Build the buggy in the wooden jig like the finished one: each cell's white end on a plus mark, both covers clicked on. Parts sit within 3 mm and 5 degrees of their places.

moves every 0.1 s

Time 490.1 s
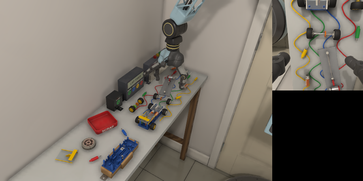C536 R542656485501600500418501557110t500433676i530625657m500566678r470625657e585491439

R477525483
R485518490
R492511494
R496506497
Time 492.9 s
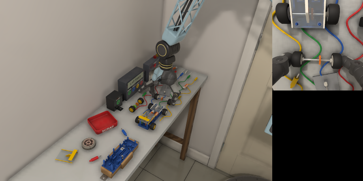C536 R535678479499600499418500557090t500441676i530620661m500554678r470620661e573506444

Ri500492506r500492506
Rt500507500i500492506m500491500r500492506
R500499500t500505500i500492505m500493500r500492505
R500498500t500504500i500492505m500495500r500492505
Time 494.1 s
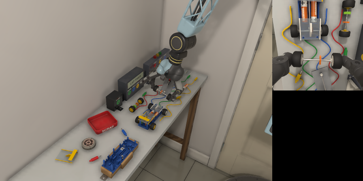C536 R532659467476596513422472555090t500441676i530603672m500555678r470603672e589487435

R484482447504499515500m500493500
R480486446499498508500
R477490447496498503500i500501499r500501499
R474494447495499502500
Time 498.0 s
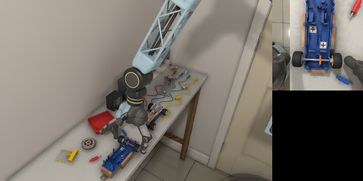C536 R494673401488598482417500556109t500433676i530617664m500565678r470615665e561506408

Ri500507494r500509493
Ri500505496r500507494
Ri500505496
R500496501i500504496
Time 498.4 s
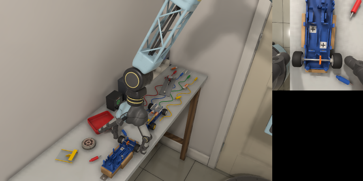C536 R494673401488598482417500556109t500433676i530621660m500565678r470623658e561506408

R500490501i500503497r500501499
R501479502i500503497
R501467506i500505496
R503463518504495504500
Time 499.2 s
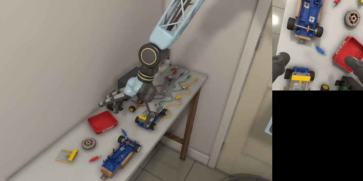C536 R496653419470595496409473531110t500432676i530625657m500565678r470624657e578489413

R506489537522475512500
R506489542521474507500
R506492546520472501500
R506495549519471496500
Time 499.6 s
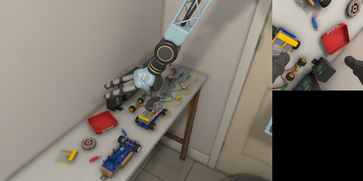C536 R499648437458590510410460482110t500432676i530625657m500565678r470624657e583486417

R506499549517471493500
R505506547515471489500
R505514544513471485500
R503524538510473484500
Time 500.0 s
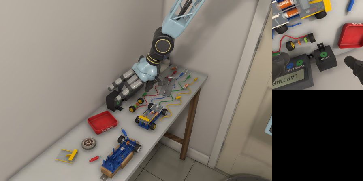C536 R501650455465593514422479441110t500432676i530625657m500565678r470624657e583489427

R502535530506476484500
R502538520503482487500
R501531510501490493500
R500520503501496498500
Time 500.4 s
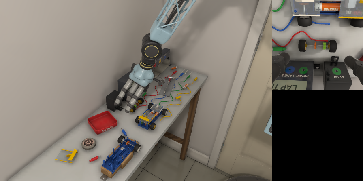C536 R502666467481597512444500417110t500432676i530625657m500565678r470624657e575501440

R500512500
R500506500500500500500
hold
hold
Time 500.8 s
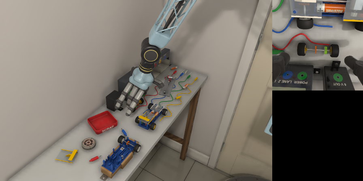C536 R502669467481597512445500417110t500432676i530625657m500565678r470624657e573503440

R500500499
hold
hold
R499509500t500502500m500498500
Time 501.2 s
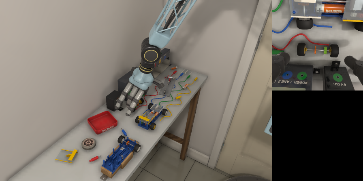C536 R502669467481597512445500417110t500432676i530625657m500565678r470624657e573503440

R498517500t500501500
R498519501t500510501i500497503m500486501r500497503
R499514501t500501500i500500501m500499500r500501500
R501510500t500501500m500497500
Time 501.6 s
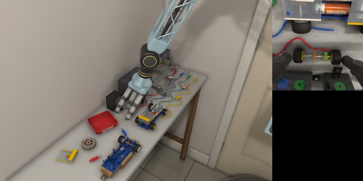C536 R501676467482598512445500417097t500437676i530624658m500557679r470623658e569509440

R500506500t500499499i500501499m500504499
hold
Rm500502500
Ri500502498
hold
Rt500503500i500502498m500498500
Rt500505500m500495500
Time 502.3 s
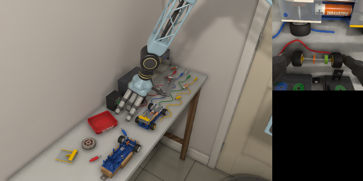C536 R501678467481597512445500417102t500437676i530623659m500562678r470625656e568510440

Ri500502498
Rm500495500
Rt500502500
Rt500502500
Rt500499500m500498500r500499501
Rt500502501i500501499m500493500r500497503
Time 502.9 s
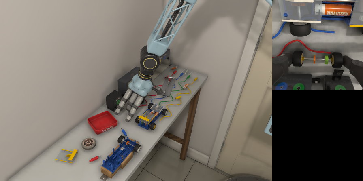C536 R501678467481597512445500417093t500441676i530622660m500556678r470625656e568510440

Rt500505501i500497503m500488500r500493506
Rt500507500i500493506m500488499r500492506
Rt500509500i500491507m500487499r500492507
Rt500509500i500491507r500492506
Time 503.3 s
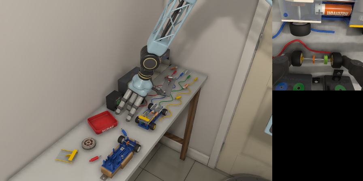C536 R501678467481597512445500417089t500441676i530616664m500554678r470617663e568510440

Rt500508500i500493505m500489500r500492506
Rt500506500i500495503m500492500r500492505
R500498500t500504500i500499501m500494500r500493505
R500494500m500495500r500496502
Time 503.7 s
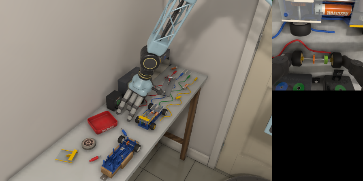C536 R501678467481597512445500417090t500441676i530609670m500554678r470609669e568509440

R500488500i500500499
R500477499500501501500i500502498m500494500r500502499
R499467495500503503500t500506500i500501499m500492500r500499500e515476488
R498458485499508508500t500507500i500495503m500490499r500496502
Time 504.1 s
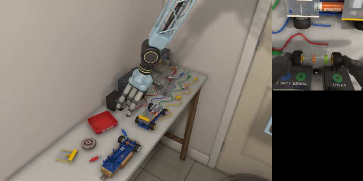C536 R501668466480597513443499418090t500441676i530610668m500554678r470608670e573503438

R495455473498514514500i500492505r500497502
R493461462495520517500r500494503
R490471453491524517500t500505500i500494503m500492500
R488481448487526513500t500504500i500497501m500494500r500499500
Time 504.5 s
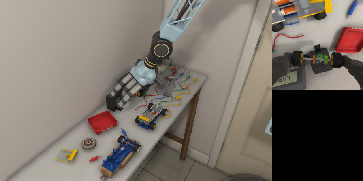C536 R498653453463592514427481434090t500441676i530603672m500554678r470602673e580489422

R486487445484526508500t500503500i500500499m500495500
R486492444483526505500i500505497r500506497
R485497443483526504500t500504500i500506497m500494500r500505497
R485501442482526503500t500505500i500504498
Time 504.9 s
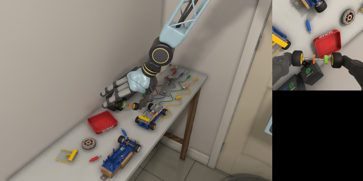C536 R491647426457590508411459480090t500441676i530605671m500554678r470605671e580487409

R486504443482525502500m500493500r500501499
R486506445482525499500i500499500
R486508446481524495500i500499501r500499501
R486510450481522489500i500498501r500498501
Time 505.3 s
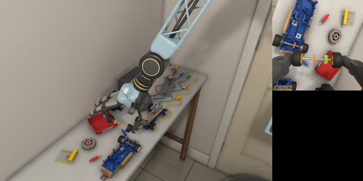C536 R485650401460592500412462527090t500441676i530605671m500554678r470606671e575490398

R486512455481520484500
R486515456484515481500
R487518459488511482500e473531474
R491518470493506488500
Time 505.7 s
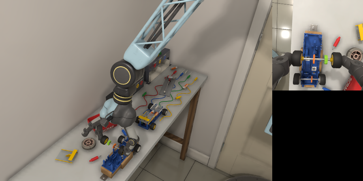C536 R480656384480597486415490552090t500441676i530604672m500554678r470604672e565501387

R495515482497503495500
R498511493499501499500
R500507498
R500503499
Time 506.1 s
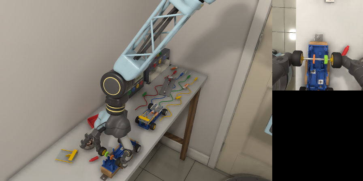C536 R478662376488598482417500556090t500441676i530604672m500554678r470604672e561506384

hold
hold
hold
R499509501499500500500
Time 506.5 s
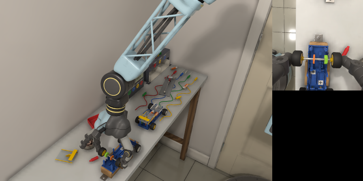C536 R478662376487598482417499556090t500441676i530604672m500554678r470604672e561506384

R499517502
R499520502
R499516501499500500500
R500512501
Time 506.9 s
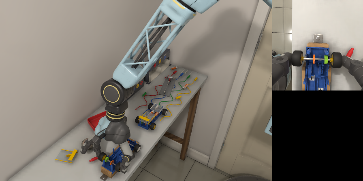C536 R478670377488597481417501556090t500441676i530604672m500554678r470604672e557511387

R500509501
R500505500
R500503500
R500502500
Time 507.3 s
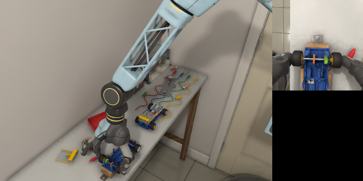C536 R478673377488597481417501556090t500441676i530604672m500554678r470604672e555513388

hold
R501500500
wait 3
Rt500502500m500497500
Rt500501500m500499500
Rt500499500m500501500
hold
Rt500498500m500501500
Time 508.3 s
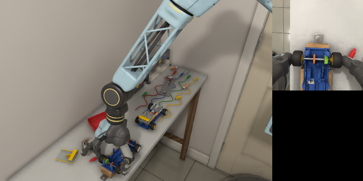C536 R478673377488597481417501556093t500440676i530604672m500556678r470604672e555513388

Rt500498500m500501500
Rt500494500i500501499m500506500r500501499
Ri500511493m500507500r500511493
Rt500497500i500516490r500514491
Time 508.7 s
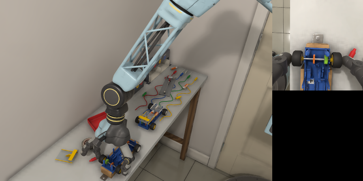C536 R478673377488597481417501556098t500437676i530604671m500559678r470604671e555513388

Ri500516489r500513491
Ri500511492m500501500r500510492
Ri500505495r500508494
R500497500
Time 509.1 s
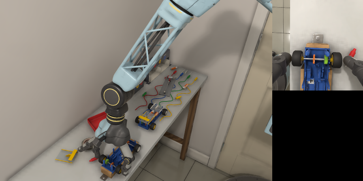C536 R478673377488597481417501556104t500436676i530621661m500563678r470621660e555513388

R500492500i500505496r500504497
R500486500i500503497
R500480500i500503497
R500479500i500505496
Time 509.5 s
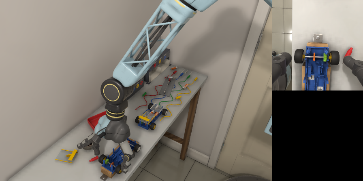C536 R478667377488597481417501556104t500436676i530620661m500563678r470624657e558510387

R501483500i500503497
R500489500i500503497
Ri500505496
Ri500505496
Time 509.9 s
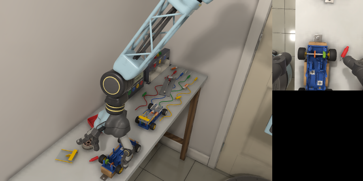C536 R478662377488597481417501556104t500436676i530619662m500563678r470625657e560506387

hold
Ri500504496
R501496503t500503500i500502498m500497500
R503491506501501500500t500507500i500501499m500493500
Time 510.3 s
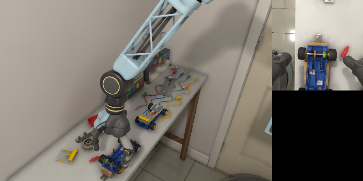C536 R478662377488597481417501556104t500436676i530624657m500562678r470625657e560506387

R509488516502503500500t500510500m500490500
R516487528503507501500t500510500m500489500
R522488541504514502500t500508500m500489499e518480500
R526490548506523503500m500488493
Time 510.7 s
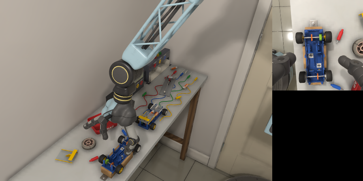C536 R484657389484598486425497566082t500446676i530625657m500551678r470625657e566499388

R527494548506530503500t500505500m500488488
R526497547504534502500t500507496m500489484
R525498546501536501500t500509491m500490488
R524499545498536500500t500511487m500490493
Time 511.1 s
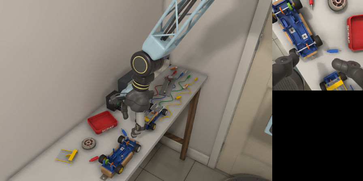C536 R495655410478598501465492593059t500453673i530625657m500535663r470625657e572493385

R524500545496535500500t500511485m500489498
R523502546495535500500t500511488m500490499
R523502545495535501500t500508493m500490499
R524502545495535501500t500506498m500495500
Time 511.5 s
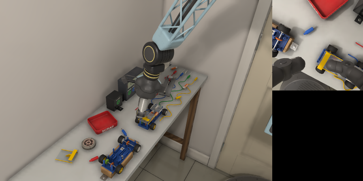C536 R504655427479598504511498599036t500465659i530625657m500525660r470625657e573492390

R524503545495535501500t500504500m500495500
R524504545495535501500t500504501m500496500e495504512
R523505544495534501500t500504501m500496500e494505512
R523505545495535502500t500506501e493506514
